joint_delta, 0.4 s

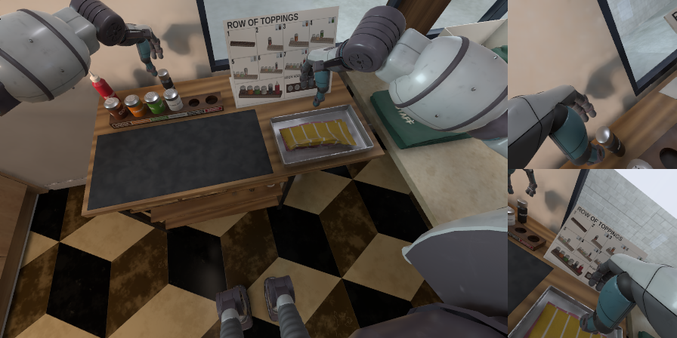R joints 52 62 -33 127 42 -79 48, 627 -299 957, 0 -1 -100, 100 0 0, 63, tips 22 16 154, 34 100 155, 10 100 155. L joints 93 40 -77 82 50 -53 40, 917 193 925, 9 -2 -100, -98 16 -9, 62, tips 21 -17 153, 34 -99 155, 9 -99 154. Torso joints 480. Base. Camera 176 -13 1421, 43 -10 -90, -21 -98 0

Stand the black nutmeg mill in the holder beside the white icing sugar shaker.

R500500500499500500500501t500500500i500500500 L489489499488487511504494t500496500i500501500m500501500 B500500500
